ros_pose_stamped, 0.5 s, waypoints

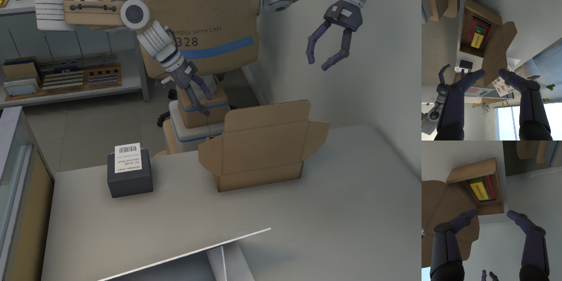R 400 -74 209, 19 51 -84, -94 34 -1, 57, tips 0 -37 146, 0 37 146. L 500 197 354, 22 -50 -84, 91 41 0, 24, tips 0 21 146, 0 -20 147. Base. Camera 1217 -273 832, -72 18 -67, 26 96 -2
right_pose: {position: {x: 0.4003, y: -0.0742, z: 0.2088}, orientation: {x: -0.553, y: 0.784, z: 0.160, w: 0.234}}
right_gripper: {position: 0.0573}
right_thumb: {thumb_x: 0.0000, thumb_y: -0.0373, thumb_z: 0.1458}
right_index: {index_x: 0.0000, index_y: 0.0365, index_z: 0.1464}
left_pose: {position: {x: 0.4998, y: 0.1967, z: 0.3535}, orientation: {x: 0.523, y: 0.804, z: -0.154, w: 0.238}}
left_gripper: {position: 0.0239}
left_thumb: {thumb_x: 0.0000, thumb_y: 0.0207, thumb_z: 0.1461}
left_index: {index_x: 0.0000, index_y: -0.0198, index_z: 0.1465}
base: {forward: 0.0000, left: 0.0000, turn_left: 0.000}

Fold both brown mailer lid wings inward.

right_pose: {position: {x: 0.4023, y: -0.0737, z: 0.2078}, orientation: {x: -0.552, y: 0.784, z: 0.161, w: 0.233}}
right_gripper: {position: 0.0575}
right_thumb: {thumb_x: 0.0000, thumb_y: -0.0375, thumb_z: 0.1458}
right_index: {index_x: 0.0000, index_y: 0.0360, index_z: 0.1464}
left_pose: {position: {x: 0.5022, y: 0.1971, z: 0.3520}, orientation: {x: 0.523, y: 0.804, z: -0.155, w: 0.238}}
left_gripper: {position: 0.0238}
left_thumb: {thumb_x: 0.0000, thumb_y: 0.0209, thumb_z: 0.1461}
left_index: {index_x: 0.0000, index_y: -0.0196, index_z: 0.1470}
base: {forward: -0.0237, left: 0.0022, turn_left: -0.099}
